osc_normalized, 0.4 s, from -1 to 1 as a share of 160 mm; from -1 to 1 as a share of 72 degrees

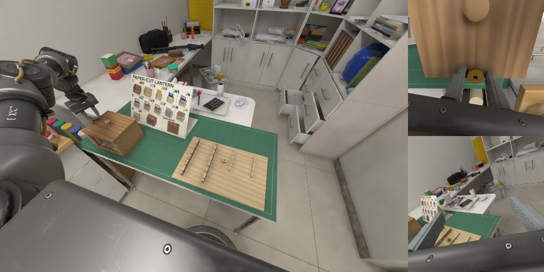R 413 -438 383, 83 56 -7, 54 -83 -15, 110. L 457 744 159, 0 0 -100, -97 26 0, 33. Base. Head 18 49. Camera 123 25 644, 62 20 -76, 31 -95 0

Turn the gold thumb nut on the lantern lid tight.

[0.000, 0.000, 0.000, 0.000, 0.000, 0.000, -1.00, -0.001, -0.001, -0.001, 0.002, -0.001, 0.254, 0.40, 0.000, 0.000, 0.000, 0.000, 0.000]
